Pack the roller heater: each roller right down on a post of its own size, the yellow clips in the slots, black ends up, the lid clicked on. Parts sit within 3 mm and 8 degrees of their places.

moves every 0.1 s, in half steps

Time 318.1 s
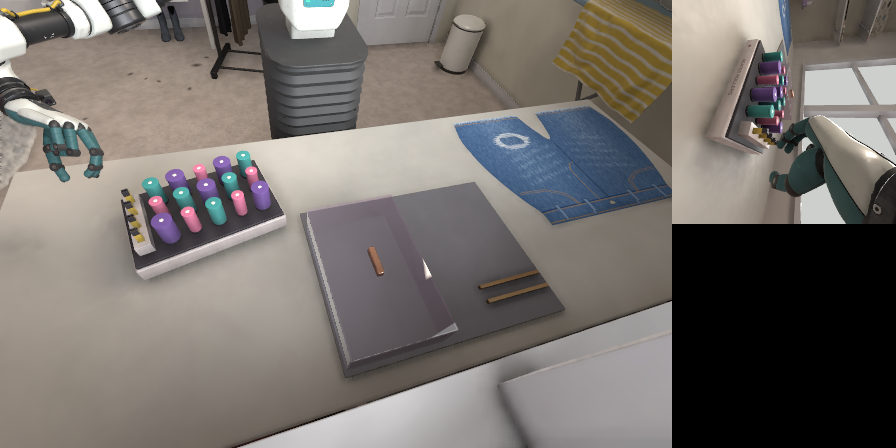C555 R382618355518570430598485510033t515523625i524570625m506571625r490540566l479539560e376585458

R452496517530530496500t500502500i500497500m500496500r500500501l501500500
R454496516530530496500t501508498i500495499m500495499r500500499l500500499
R455496519530532496500t502519495i499488498m499489497r500500497l500501498
R457494519528532495500t500504500i500498500m500498500r500500499l500500501
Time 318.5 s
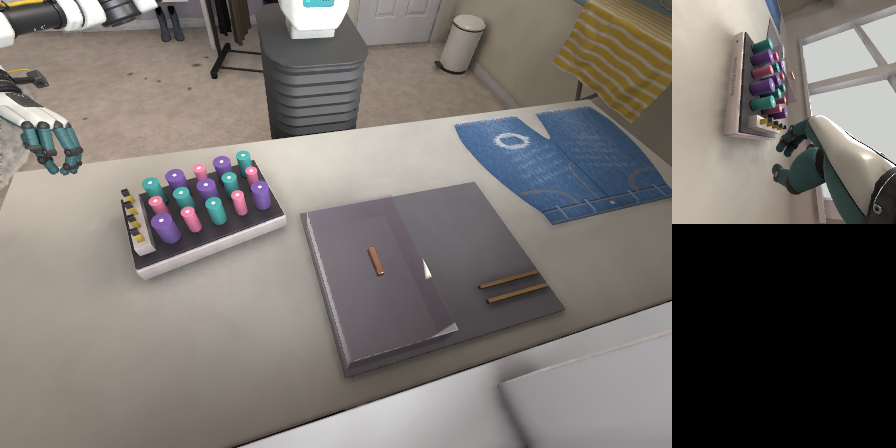C555 R372619358507582443598482487012t516536621i523562624m506563623r490540564l478539558e375582459

R456494520529532493500t499494502i500504501m500503502r500500501l500500501
R456494520528532495500
R458496522528532495500m500503501
R459496523528532495500
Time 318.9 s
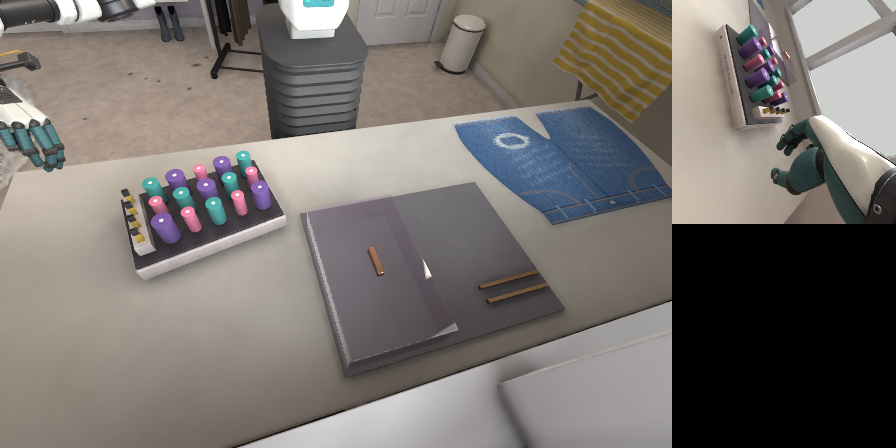C555 R363619362500591459592483464027t515526624i523568625m506568626r490540566l478539559e374580459

R459496523526532494500
R459496523526534494500
R461498524526534494500
R462498526526534494500
